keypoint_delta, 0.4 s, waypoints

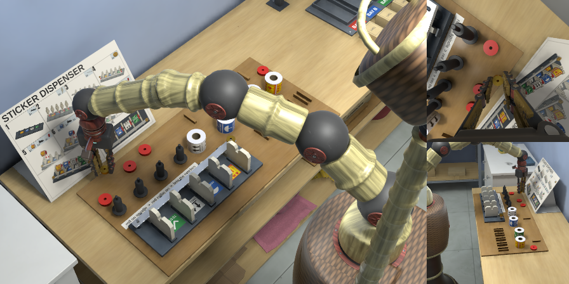R -326 1426 1026, -1 100 1, -99 -1 13, 25. Base. Camera 1492, 0 79 62, 100 1 0

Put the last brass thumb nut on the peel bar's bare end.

R514437479490501511511501485
